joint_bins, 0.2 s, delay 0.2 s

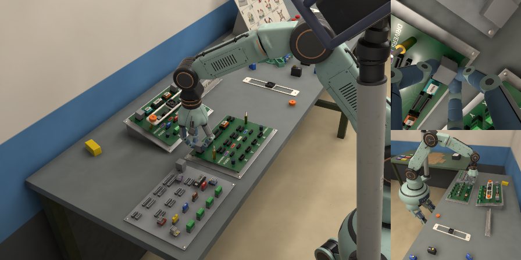R joints -30 24 85 -8 62 14, 459 255 42, 1 -2 -100, 95 32 0, 12, tips 0 -32 145, 4 2 146, -5 2 145. Torso joints 154. Base. Camera -335 869 820, 64 -50 -59, -64 -76 -6

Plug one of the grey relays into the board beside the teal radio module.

128 126 127 129 132 127 61 128 128 128 128 128 128 128 128 128 128 128 128 128
